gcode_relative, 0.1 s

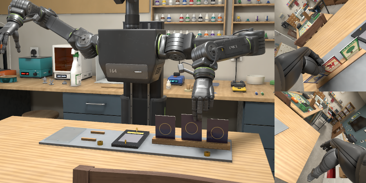R 387 -389 283, 0 0 -100, 100 0 0, 81, tips 13 -10 103, 18 89 104, 3 90 105, -11 90 102, -24 88 86. L 480 373 103, -11 0 -99, -99 -8 11, 0, tips 12 -33 104, 19 -42 105, 5 -43 104, -8 -33 50, -18 -33 45. Base. Camera 1484 536 354, -93 -33 -17, -34 94 0

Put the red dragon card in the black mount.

T2 G91 G1 X-10.6 Y-2.0 Z8.4
T2 M100 (ring) 0.1 -0.9 -1.6
T2 M100 (little) -0.4 -1.1 -0.6
